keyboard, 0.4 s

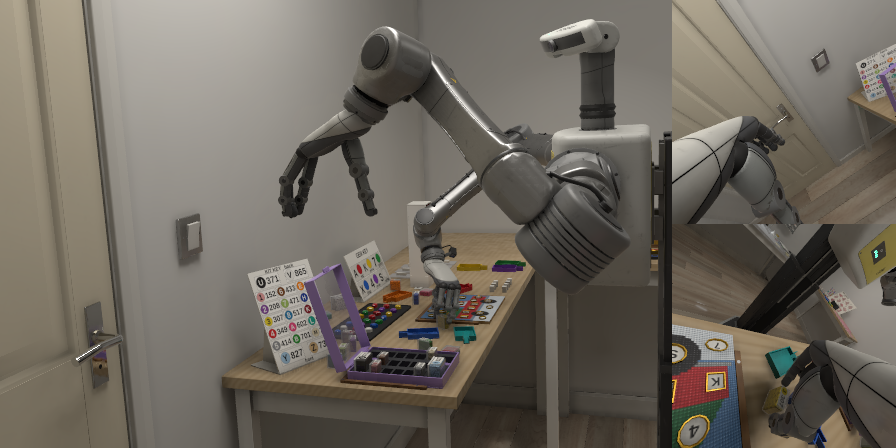R 251 576 1966, -19 98 -9, 40 -1 -92, 26, tips 14 21 134, 16 80 135, 7 47 80, -11 43 71. L -13 154 1127, 0 100 0, 93 0 -38, 104, tips 9 10 133, 25 -112 135, 7 -113 135, -11 -113 131. Base. Camera 609, -1 16 99, 100 6 0

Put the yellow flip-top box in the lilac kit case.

R> x22 thumb 0 8 -1 index 1 -10 -1 middle 0 0 -2 ring 0 0 -2
